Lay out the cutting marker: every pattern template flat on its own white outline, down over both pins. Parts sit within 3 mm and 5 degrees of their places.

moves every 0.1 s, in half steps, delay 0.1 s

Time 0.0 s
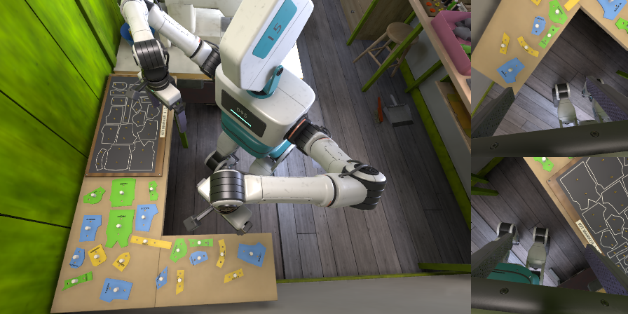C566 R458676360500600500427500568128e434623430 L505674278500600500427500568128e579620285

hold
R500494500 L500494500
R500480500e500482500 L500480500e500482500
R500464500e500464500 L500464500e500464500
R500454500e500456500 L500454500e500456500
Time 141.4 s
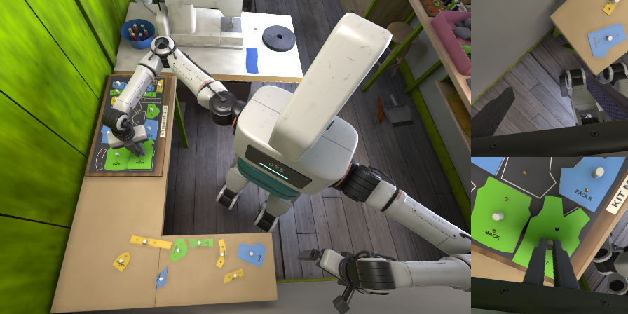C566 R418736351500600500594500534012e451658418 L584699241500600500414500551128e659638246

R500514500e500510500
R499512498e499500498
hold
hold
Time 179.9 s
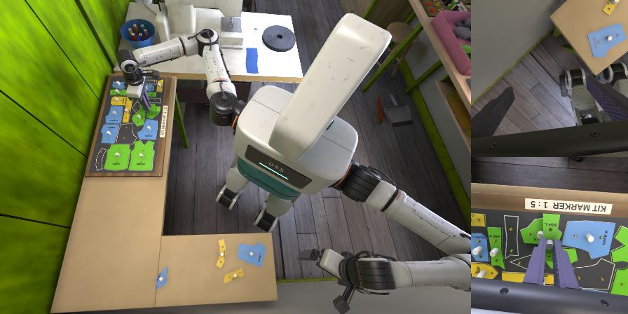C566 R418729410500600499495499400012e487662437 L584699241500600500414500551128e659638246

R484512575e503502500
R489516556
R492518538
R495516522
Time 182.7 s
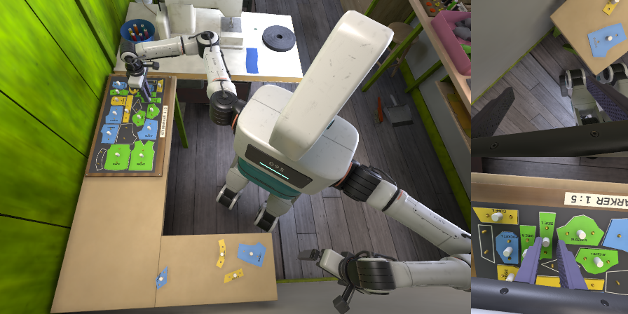C566 R414735425500600500495500400026e488664437 L584699241500600500414500551128e659637246

R506480410
R511488390e475498495
R515494379e468504493
R518496377e460504489
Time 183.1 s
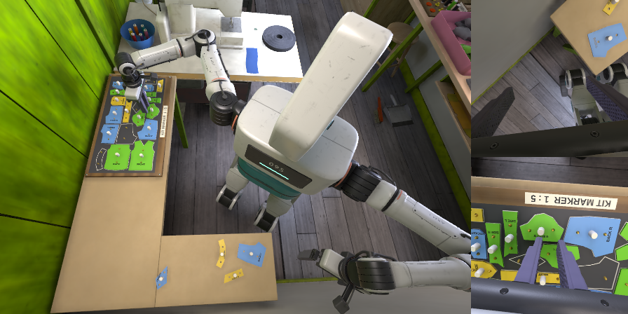C566 R417731400500600501495501400026e483663436 L584699241500600500414500551128e659638246

R522498378e450500484
R526502380e443504477
R529502381
R531500381
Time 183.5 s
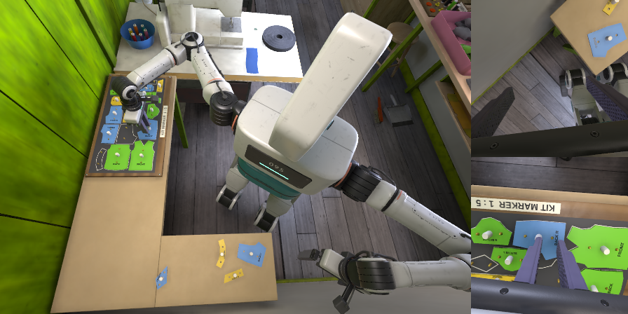C566 R421731377500600501495501400026e474663433 L584699241500600500414500551128e659638246

R535500383
R538500383e424500451
R542500385497502500500e421502436
R546500387e422496430
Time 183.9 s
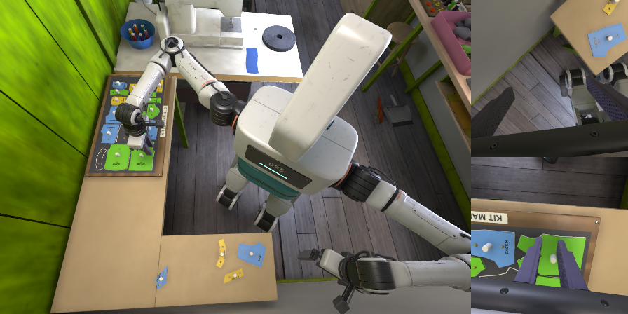C566 R431731348500600501495501400026e453662419 L584699241500600500414500551128e659638246

R549498387e420492416
R553500389
R557500390
R562500392
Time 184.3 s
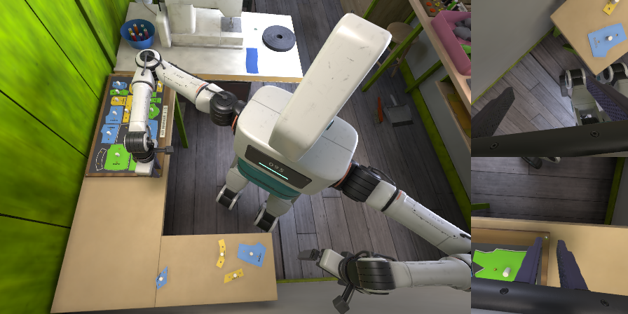C566 R443731323500600500495500400026e436661398 L584699241500600500414500551128e659638246

R566500394e449492376
R568500397e463488370 Le501496502
R571500400
R575500402
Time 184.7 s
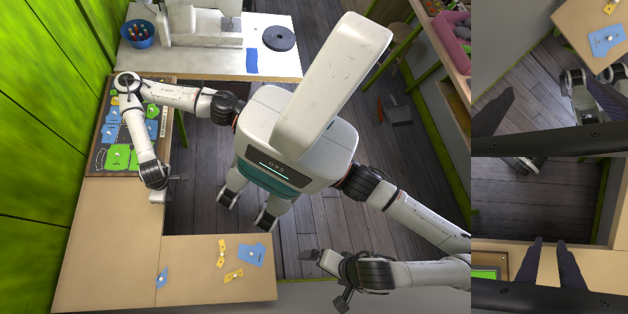C566 R455731303499600501494501400026e428659376 L584699241500600500414500551128e659637246

R579500404
R580500405
R583500409e526492375
R587500410
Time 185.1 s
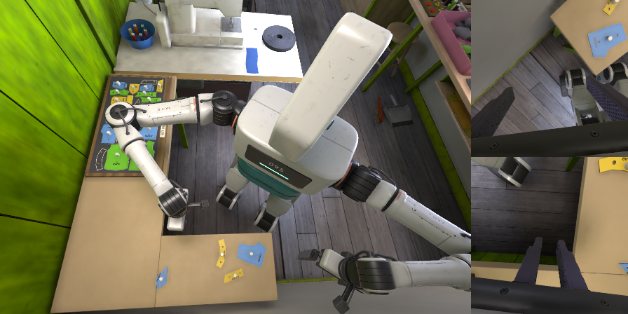C566 R475731280500600500494500400026e430658339 L584699241500600500414500551128e659637246

R588498415
R590498418
R587502423
R580508434
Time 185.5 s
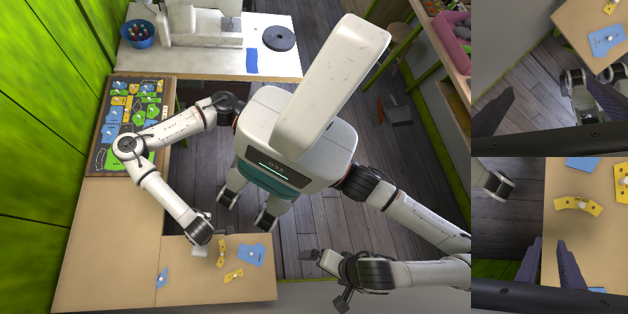C566 R493731264500600501494501400026e439658320 L584699241500600500414500551128e659638246

R565516447
R549524459
R535532474
R521536485
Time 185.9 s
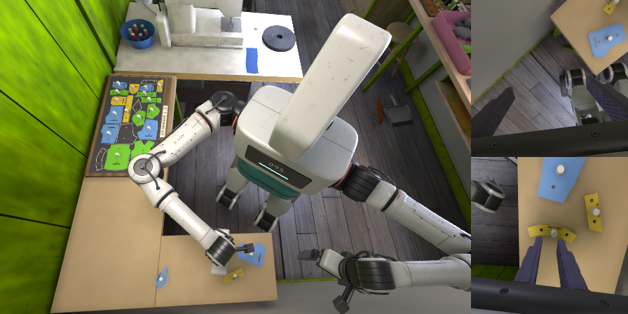C566 R506735253500600500494500400026e451661305 L584699241500600500414500551128e659638246

R508536491
R502532499
R500522500
hold
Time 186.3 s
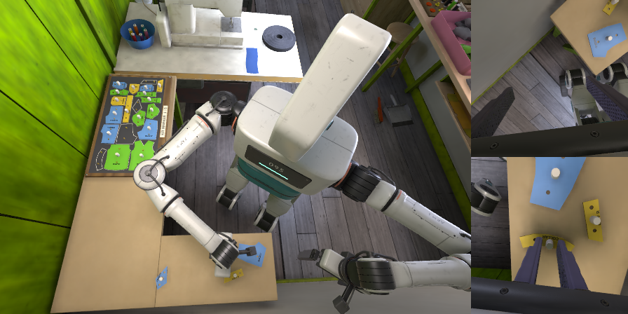C566 R508743251500600500494500400026e454665303 L584699241500600500414500551128e659638246

R500502500
hold
hold
R500500500500500500483
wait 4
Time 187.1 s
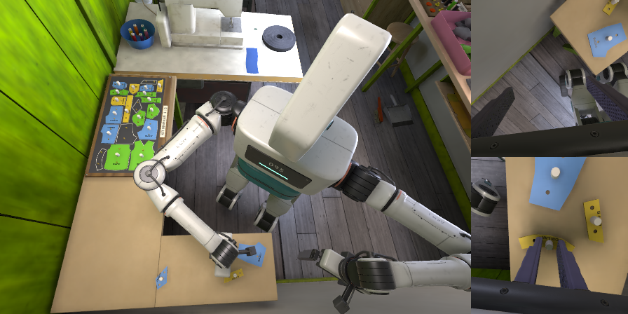C566 R508743251500600500494500400026e454665303 L584699241500600500414500551128e659638246

hold
R500498500
R500496500500500500496
R498482501500498500500
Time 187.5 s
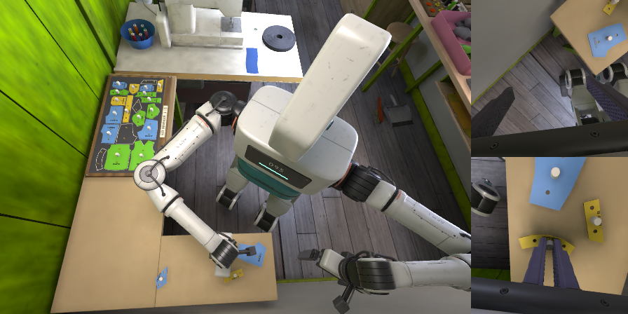C566 R508743251500600500494500400012e454665303 L584699241500600500414500551128e659638246

R494460502500496500500
R481448505500490500500
R462446511500480500500
R442456517502466499500
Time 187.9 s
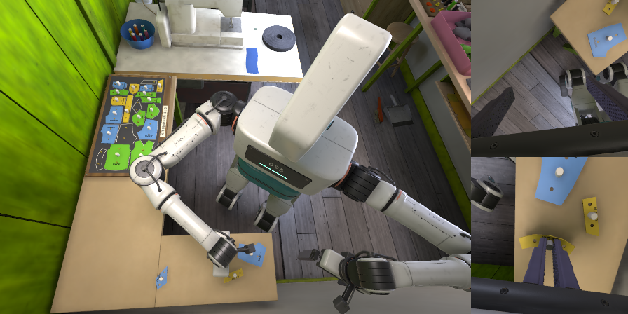C566 R503733253500600499503499400012e450660306 L584699241500600500414500551128e659638246

R421474526502454499500
R404488535501444502500
R395496540501438502500e447488574
R392498542500436500500e449492583
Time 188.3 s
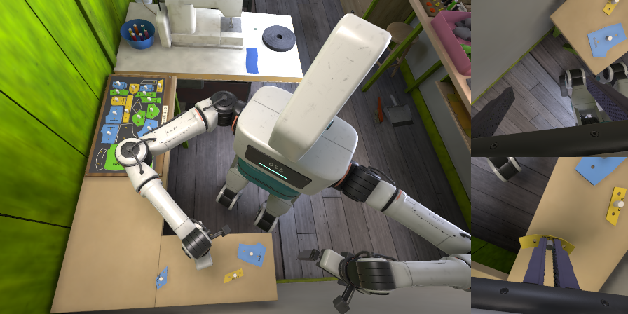C566 R486729259500600500537500407012e442658316 L584699241500600500414500551128e659638246

R392500545500434500500
R393500549501434502500
R394500554501434502500
R395500555500434500500
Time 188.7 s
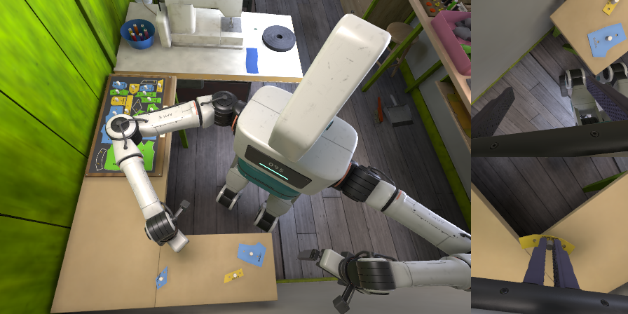C566 R463729269500600500577500436012e432658335 L584699241500600500414500551128e659638246

R396502557500434500500
R399502560501432502500
R400500564500432503500e494494580
R403500567498434501500
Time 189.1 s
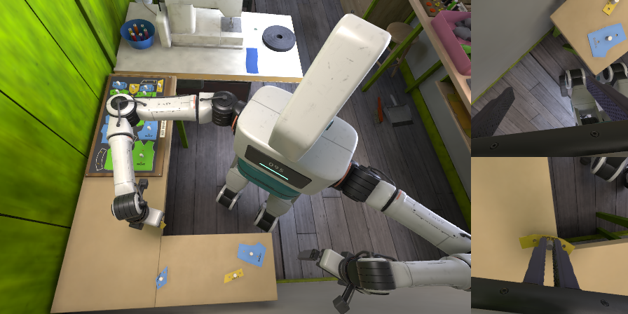C566 R440729282500600500598500481012e427659354 L584699241500600500414500551128e659638246

R404498569500434500500
R406500572501434502500
R410500574501434502500
R410500577501432502500
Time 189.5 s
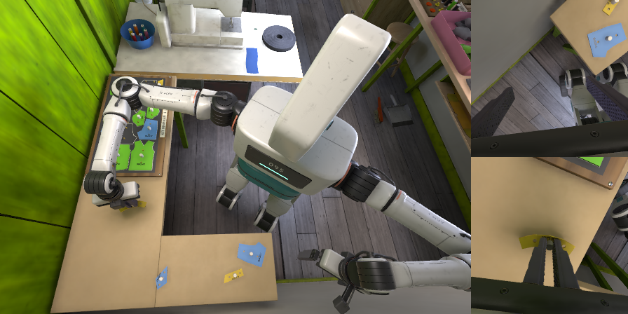C566 R419729298501600499595500530012e427659371 L584699241500600500414500551128e659638246

R411500578501432502500
R415500583501434502500
R417500584501434502500
R421500586501434502500
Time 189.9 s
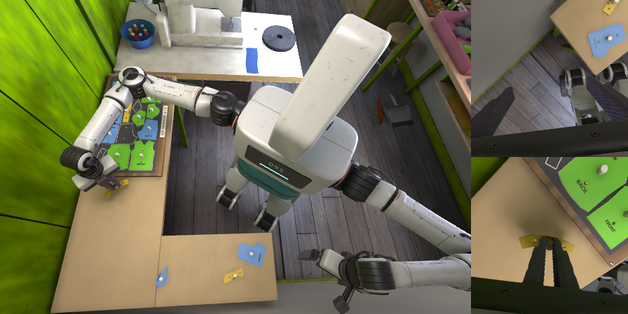C566 R400729316501600500569500572012e430660383 L584699241500600500414500551128e659638246

R422500588500434500500
R428502585500436500500
R436504579501440502500
R446508570500448503500
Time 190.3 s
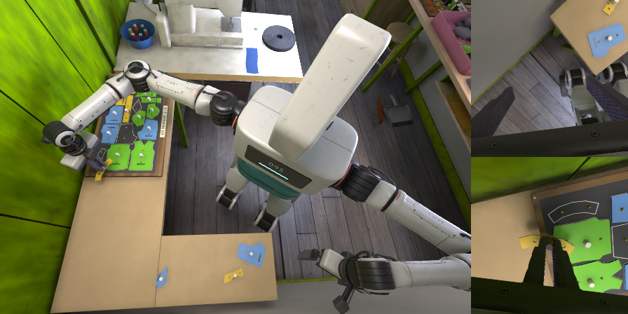C566 R383729335501600500527500596012e432661390 L584699241500600500414500551128e659638246

R457512558501460502500
R467514542501470502500
R479518528501478502500
R488518517501488502500
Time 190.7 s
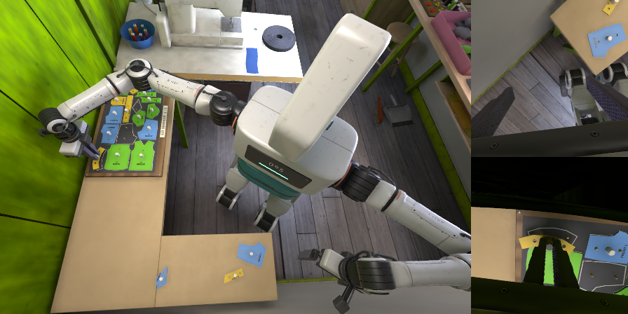C566 R375732346501600500500500600012e433661392 L584699241500600500414500551128e659638246

R494514508500494500500
R497510503
hold
hold
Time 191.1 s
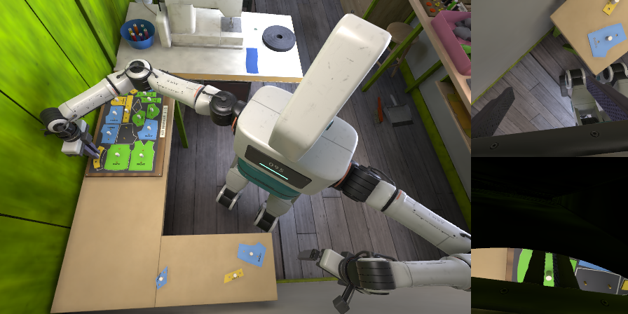C566 R373735348501600500495500600012e433661392 L584699241500600500414500551128e659638246

hold
hold
hold
R502500499
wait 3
R500506500
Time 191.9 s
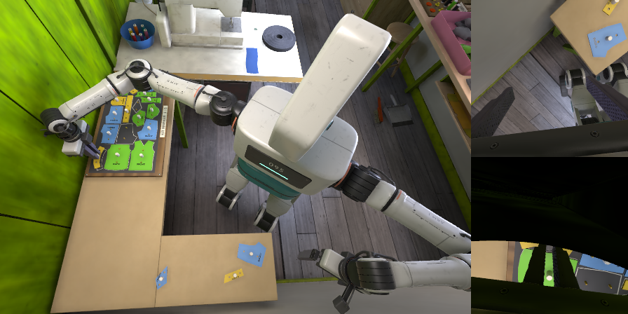C566 R373735348501600500495500600012e433661392 L584699241500600500414500551128e659638246

R498512501500498500500
R498516501
R500516500
R500514500
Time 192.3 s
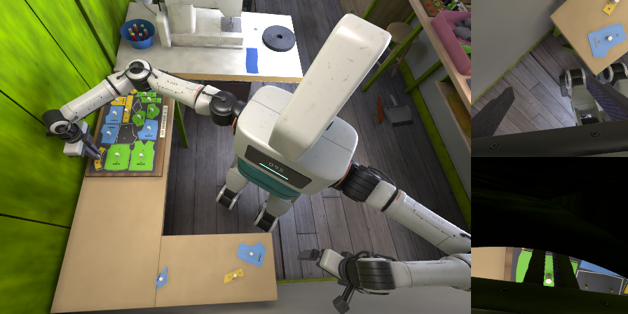C566 R373737348501600500494500600012e433662392 L584699241500600500414500551128e659638246

R500512500
hold
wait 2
R500500500500500500514
hold
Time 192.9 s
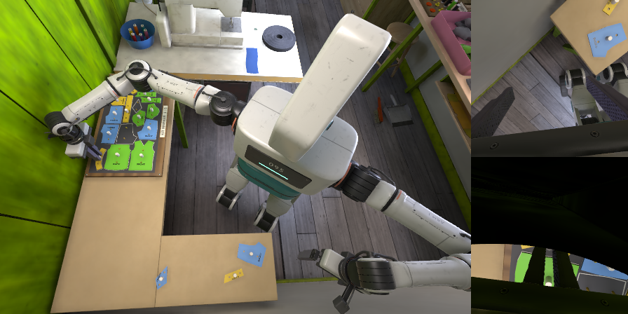C566 R373739348501600500494500600012e433662392 L584699241500600500414500551128e659638246

hold
hold
hold
R500496500
R503484495
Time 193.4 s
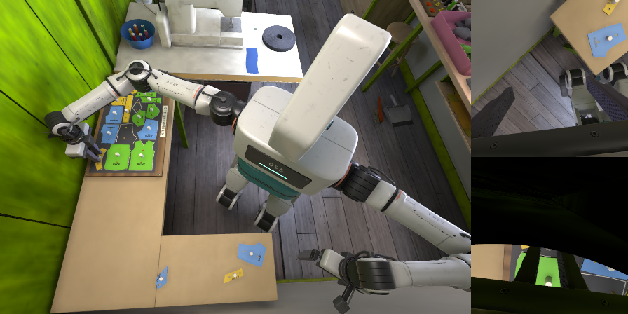C566 R373739348501600500494500600026e433662392 L584699241500600500414500551128e659638246

R510470487500502500500
R521466469500506500500
R538472445500508500500
R553480423500512500500e493492488
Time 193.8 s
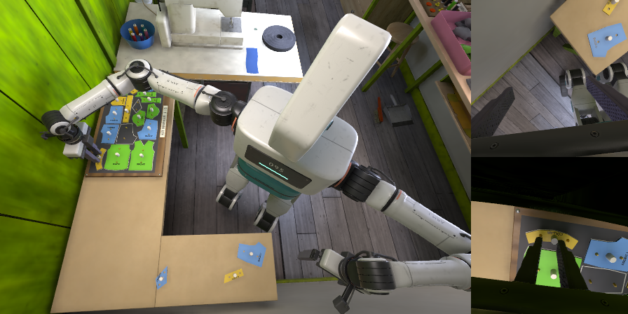C566 R376734344500600500496500600026e433661392 L584699241500600500414500551128e659638246

R563486407500514500500e488492476
R569494399500514500500e484496464
R573498396500514500500e483500454
R573500396499516498500e484496446 Le498500501
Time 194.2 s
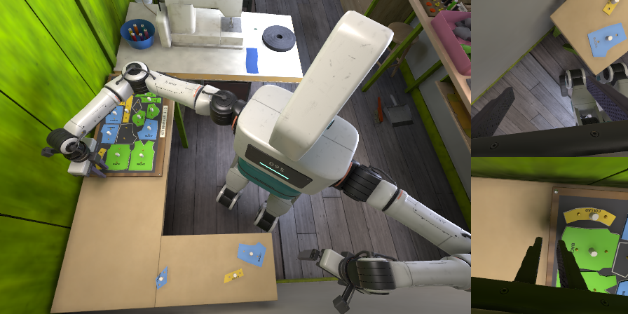C566 R389731325500600500506500600026e431660387 L584699241500600500414500551128e659637246

R571500397499516498500
R570498396499516498500
R571500395499516498500
R573502396500516500500
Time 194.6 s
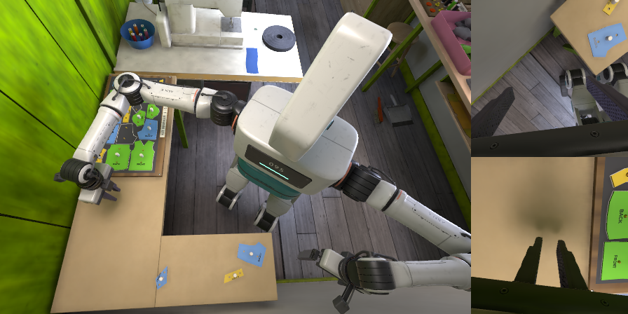C566 R405731302500600500518500598026e428660373 L584699241500600500414500551128e659637246

R571500397500516500500
R570500396499516498500e506496407
R571500397499514498500e511496406
R571500397498514501500e518498402
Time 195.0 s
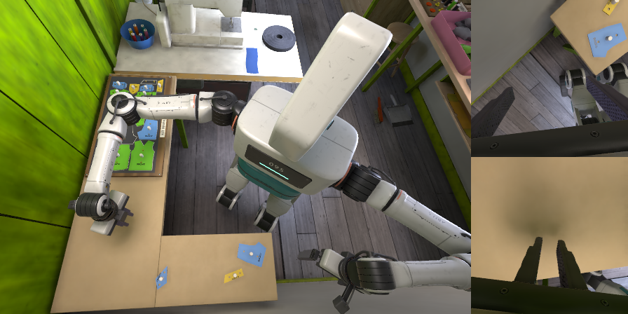C566 R423731276500600501531499595026e428659348 L584699241500600500414500551128e659637246

R571500395498516501500e527500400
R570500396497516500500e534502400
R570500396499514498500e545500401 Le500508497
R568502403500514500500
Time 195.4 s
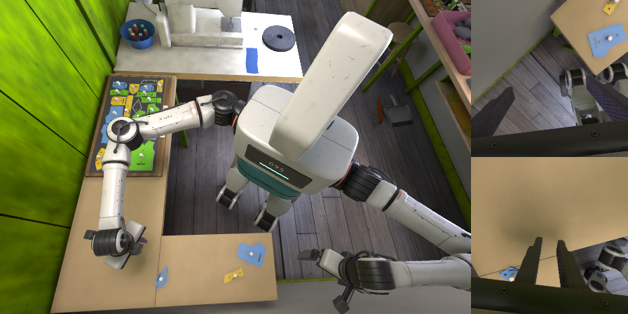C566 R436731256500600501541499591026e433659331 L584699241500600500414500551128e659637246

R561506414498514501500
R548516429497510500500
R535526445497508500500
R524532462
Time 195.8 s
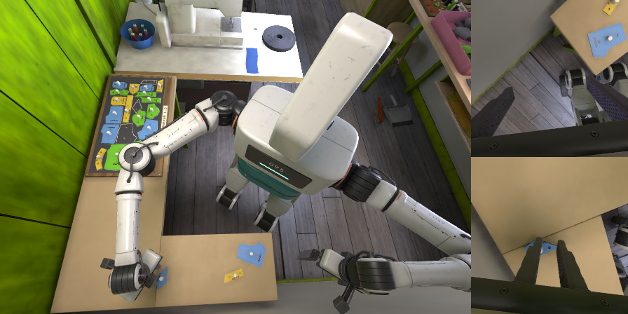C566 R450733237500600501550499587026e445660311 L584699241500600500414500551128e659638246

R513534479498502501500
R507536489
R502532496
R500522500
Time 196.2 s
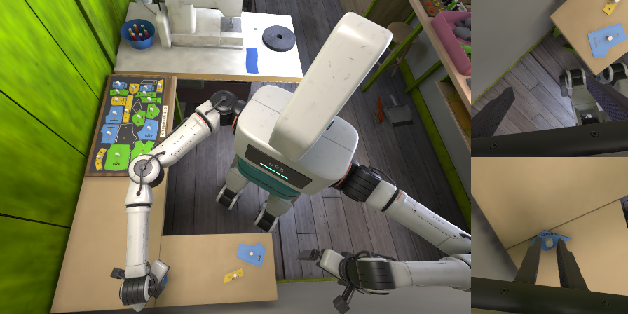C566 R453740231500600500552500586026e451664306 L584699241500600500414500551128e659638246

hold
hold
hold
hold
R500500500500500500483
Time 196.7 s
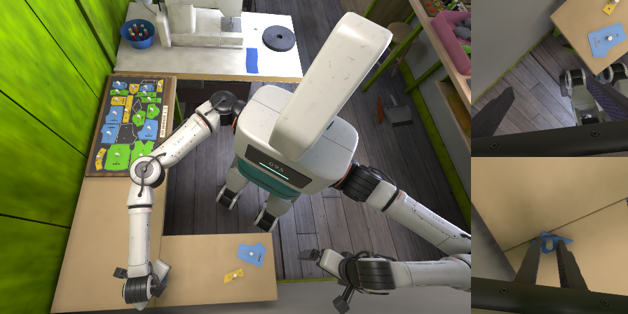C566 R453743231500600500552500586026e451666306 L584699241500600500414500551128e659638246

hold
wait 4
R500500500500500500497
R500498500500500500497
R500492500500500500497
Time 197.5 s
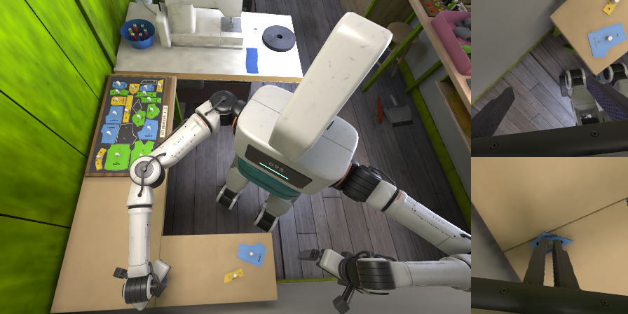C566 R453743231500600500552500586012e451666306 L584699241500600500414500551128e659638246

R498470504500500500505
R496452511
R493446529
R487452550500498500500
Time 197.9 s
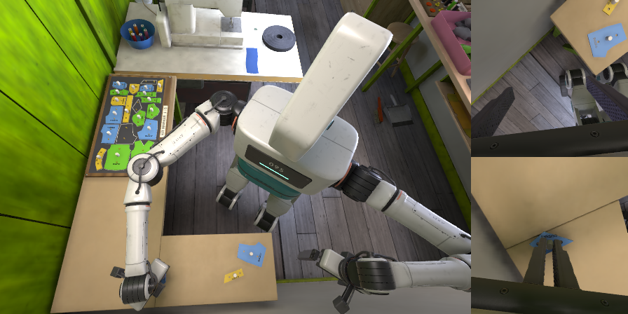C566 R453737232500600500552500586012e449663307 L584699241500600500414500551128e659638246

R479466575502496499500
R474480597502494499500
R469492611502494499500
R466498619502494499500
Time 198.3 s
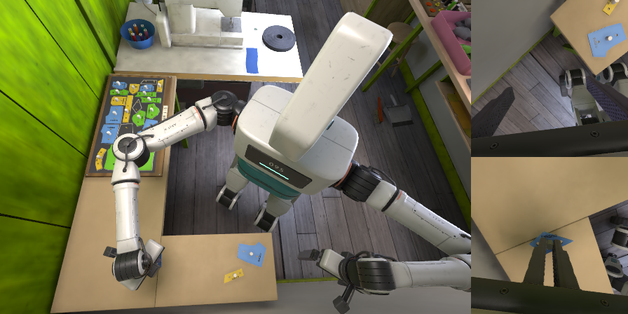C566 R449729248499600499549501587012e437659322 L584699241500600500414500551128e659638246

R466502622502494499500
R466502622502494499500
R467502623504494499500
R467502623504492499500
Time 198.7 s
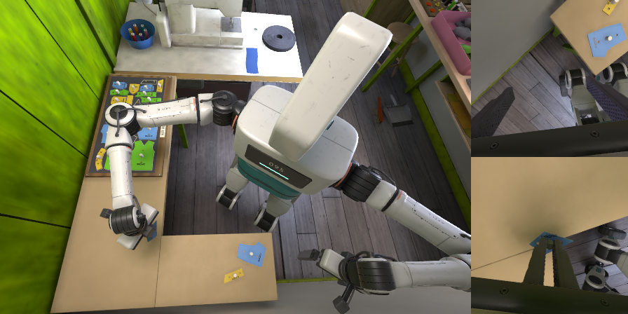C566 R441729274499600499545501589012e428659349 L584699241500600500414500551128e659638246

R464500623502492499500
R464500623502494499500
R466502622502494499500
R466502622503494500500
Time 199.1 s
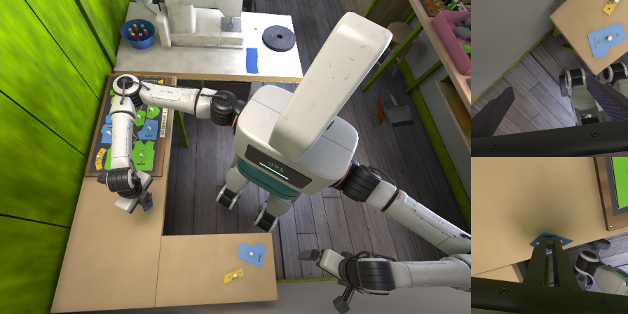C566 R434729301500600499541501591012e428660377 L584699241500600500414500551128e659638246

R466500622503494500500
R466500622503492500500
R466500622502494499500e566508602
R466500622500494500500e571514592 Le502504499
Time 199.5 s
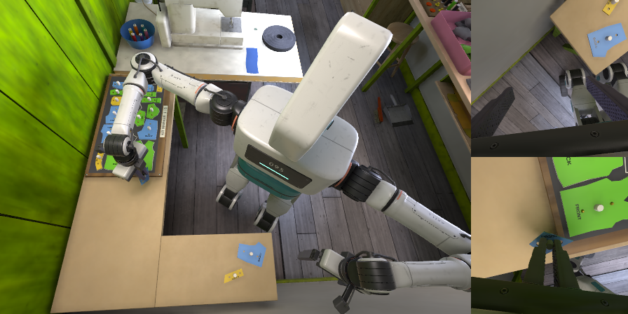C566 R426729328500600500536500593012e438660402 L584699241500600500414500551128e659638246

R467500620501494502500e573510582
R467500620503494500500e572506568
R466502622503494500500e571510558
R464500620501492502500
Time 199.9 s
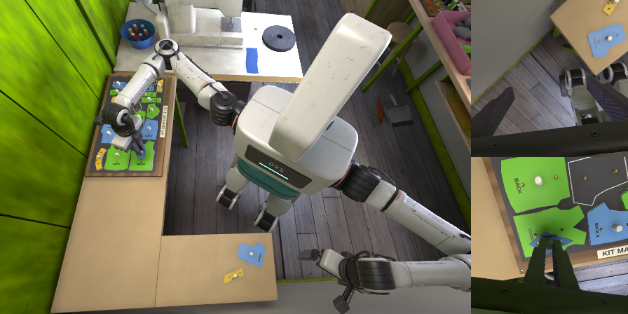C566 R419729355500600500531500595012e455662421 L584699241500600500414500551128e659639246

R466500622503492500500
R466500622503494500500
R464500620500494500500e546502524
R466500619501494502500e534506516
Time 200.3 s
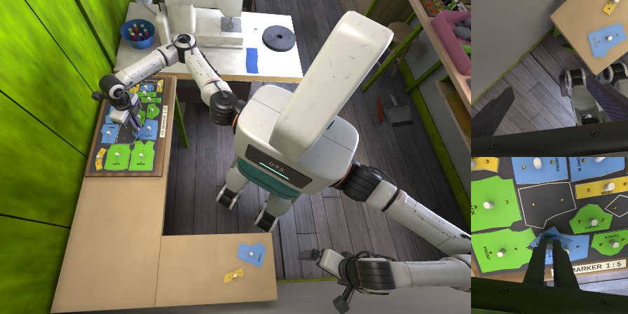C566 R411729382500600500526500596012e469663430 L584699241500600500414500551128e659638245

R469502611503494500500e525504511
R472504598503494500500
R475510580501494502500
R481514565
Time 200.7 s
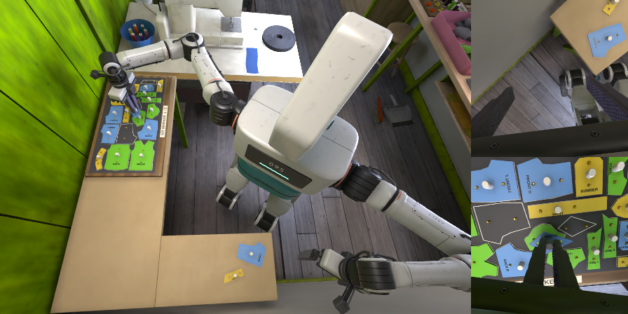C566 R404729406501600499522500598012e474663433 L584699241500600500414500551128e659638246

R487518544501498502500
R492518528
R494516515
R496514508
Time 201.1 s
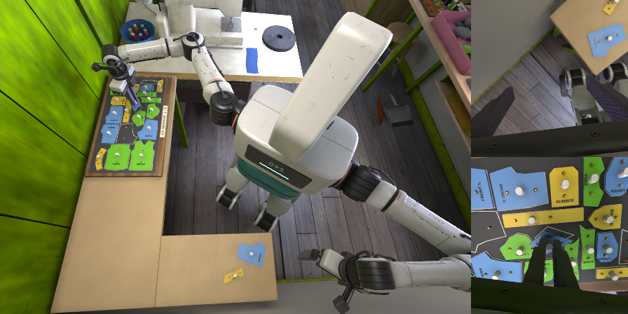C566 R401733417500600500520500598012e475663433 L584699241500600500414500551128e659638246

hold
hold
hold
R502506499500498500500
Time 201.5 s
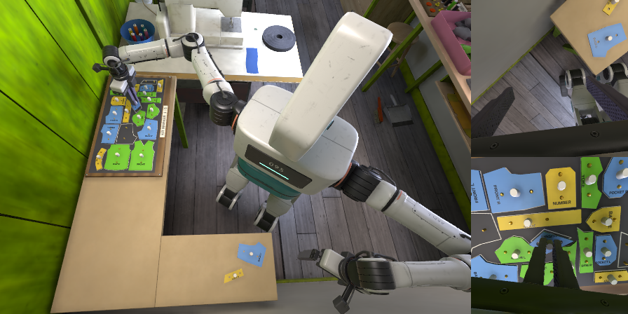C566 R401735418500600500520500598012e475664433 L584699241500600500414500551128e659638246

R502512499e500508500
R499516498e499512498
R499516498
R500514500
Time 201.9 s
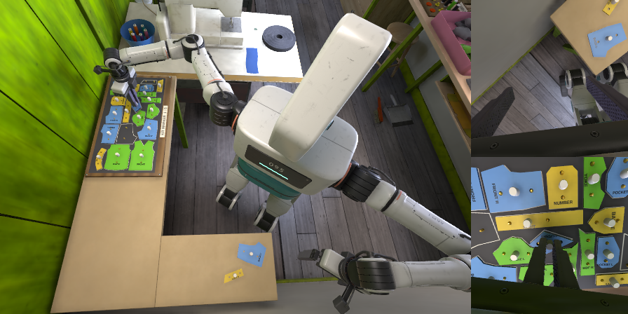C566 R401737417500600500519500598012e475665433 L584699241500600500414500551128e659638246

R500512500
R500506500
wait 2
R500502500500500500514
hold
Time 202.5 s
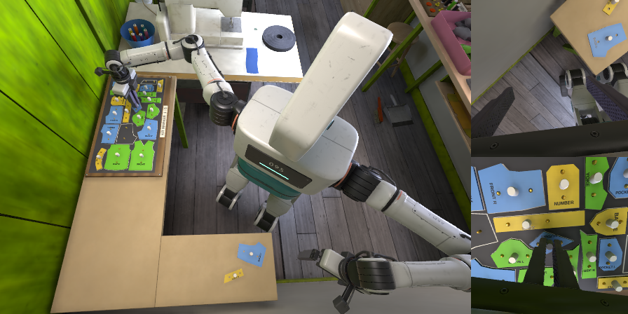C566 R401739418500600500519500598012e474666433 L584699241500600500414500551128e659638246

hold
hold
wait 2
R500498500
R500494500
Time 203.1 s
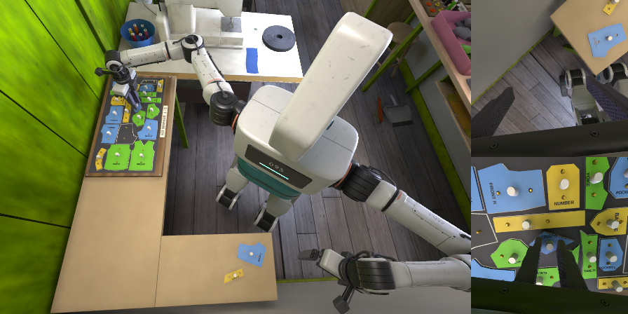C566 R401740418500600500519500598026e474666433 L584699241500600500414500551128e659638246

R502480493
R504460483
R510452465
R517458439e497492500
